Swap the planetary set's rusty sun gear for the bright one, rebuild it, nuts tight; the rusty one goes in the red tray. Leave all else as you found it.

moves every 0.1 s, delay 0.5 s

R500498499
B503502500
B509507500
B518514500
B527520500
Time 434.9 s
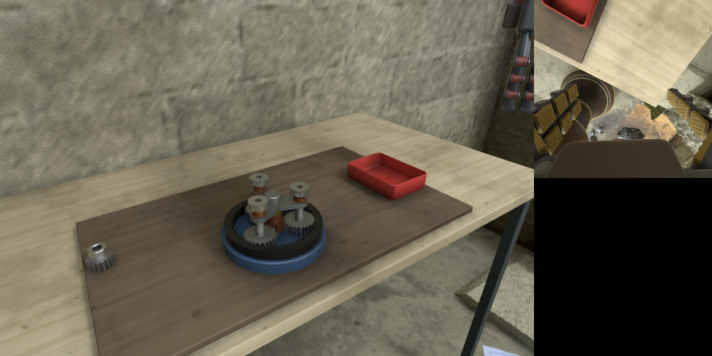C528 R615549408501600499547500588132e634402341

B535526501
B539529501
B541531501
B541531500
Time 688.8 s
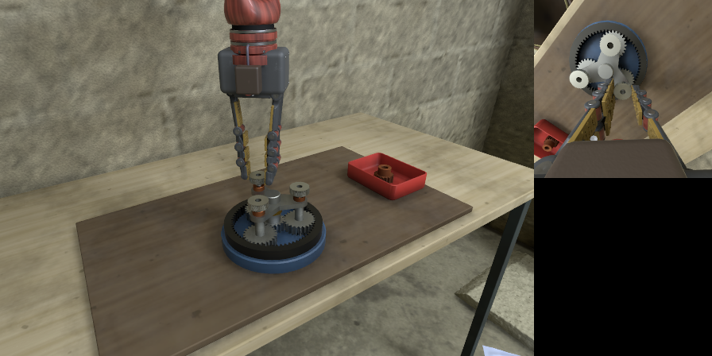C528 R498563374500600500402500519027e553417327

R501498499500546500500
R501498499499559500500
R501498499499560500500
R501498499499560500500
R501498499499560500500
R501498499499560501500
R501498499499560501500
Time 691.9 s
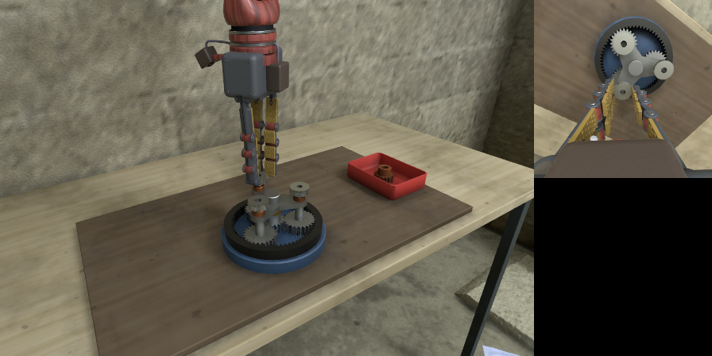C528 R498563374500600500467500406029e553417327

R501498499500440500500
R501498500501441500500
R501498500501441500500
R501498499501441499500
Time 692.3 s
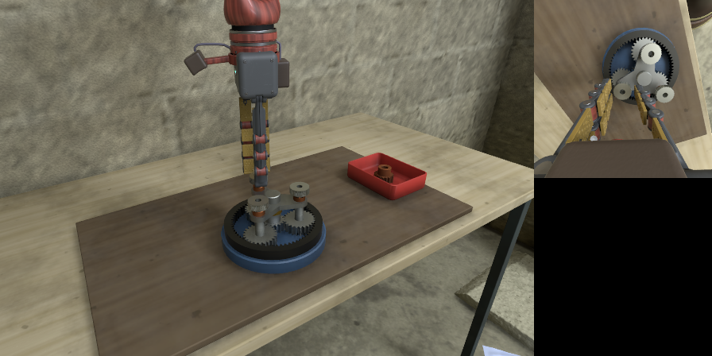C528 R498563374500600501536501407037e553417327

R501498499501440499500
R500499499500440500500
R501499500500441500500
R501498500500441500500
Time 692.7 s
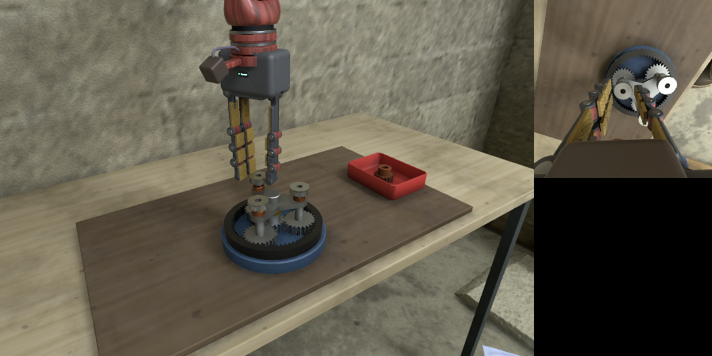C528 R498563374499600500596501472037e553417327

R501498500501441500500
R501498499501440500500
R501499499501440500500
R501498499501441500500
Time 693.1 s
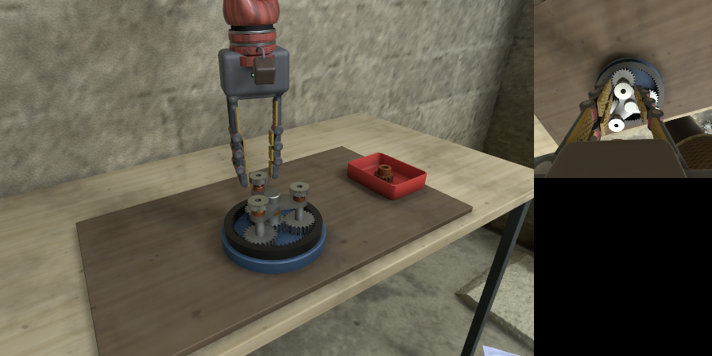C528 R498563374500600500590500543037e553417327

R501499500501441500500
R501498500501441500500
R501498500501440500500
R501498499501440500500
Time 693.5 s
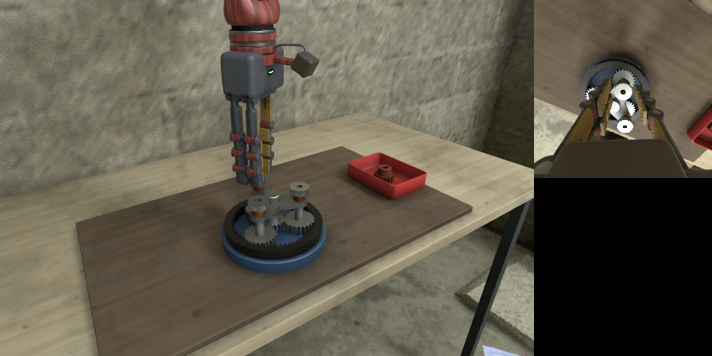C528 R498563374500600500530500595037e553417327

R501499499501441499500
R500499499501444499487
R500498500500462500500
R501498499500483500500
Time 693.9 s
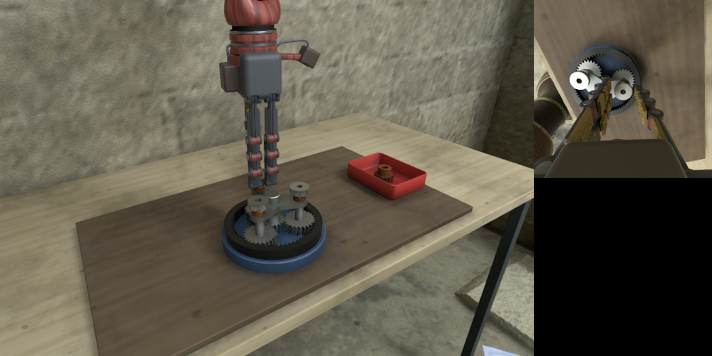C528 R498563374499600500442499581037e553417327

R502498499500496500500
hold
hold
hold
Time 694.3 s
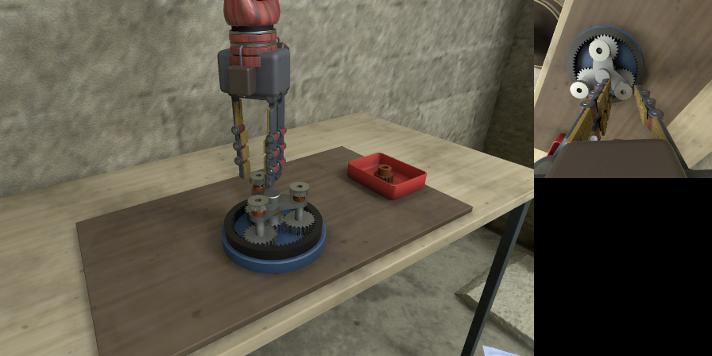C528 R498563374500600500403500522037e553417327

hold
R501499500500500500496
hold
hold
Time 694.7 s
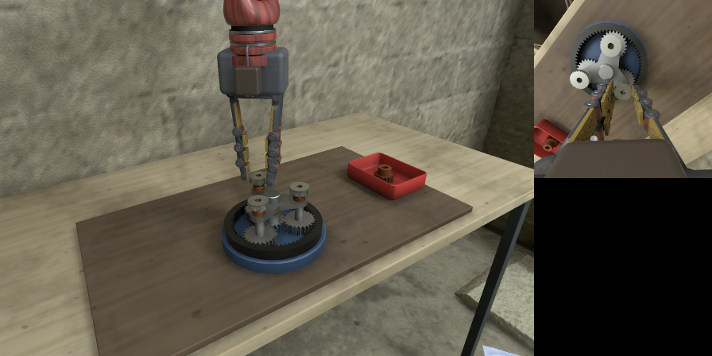C528 R498563374500600500402500519027e553417327

R501499500500523500500
R501499500500546500500
R501499500500559501500
R501499499499560501500
R501499499499560501500
R501499499499560500500
R501499499499560500500
